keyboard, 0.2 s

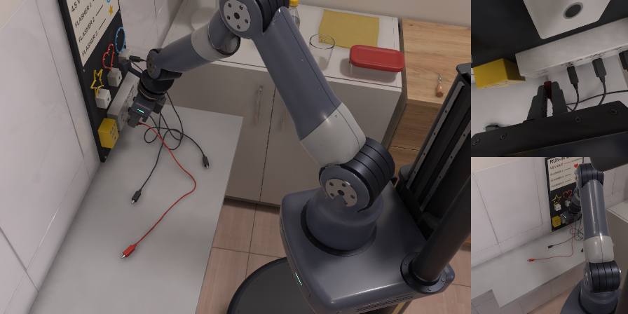R -226 905 893, -43 90 8, 18 0 98, 11. Base. Camera 990, 3 76 65, 100 -4 0

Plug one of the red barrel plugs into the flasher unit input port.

> a5 w1 x11
